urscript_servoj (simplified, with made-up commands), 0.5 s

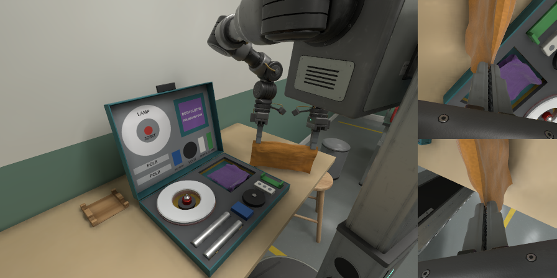R joints 65 30 -109 134 -66 -27 136, 220 -152 129, -24 19 -95, 73 -61 -31, 2. L joints 83 -11 -122 89 -69 9 60, 359 16 130, -24 20 -95, -73 61 31, 2. Torso joints 900. Base. Camera -225 582 546, 77 -43 -47, -48 -88 2
right: servoj([1.1271, 0.5257, -1.9093, 2.3419, -1.1568, -0.4636, 2.3794])
right: rq_move(250)
left: servoj([1.4489, -0.1953, -2.1218, 1.5480, -1.2010, 0.1640, 1.0455])
left: rq_move(250)
set_torso([0.900])
set_base([0.000, 0.000, 0.0000])

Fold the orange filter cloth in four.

right: servoj([1.1126, 0.5570, -1.9343, 2.2718, -1.1268, -0.4867, 2.2790])
right: rq_move(252)
left: servoj([1.4141, -0.2238, -2.1512, 1.4527, -1.1645, 0.1368, 0.9948])
left: rq_move(254)
set_torso([0.899])
set_base([0.000, 0.000, 0.0005])
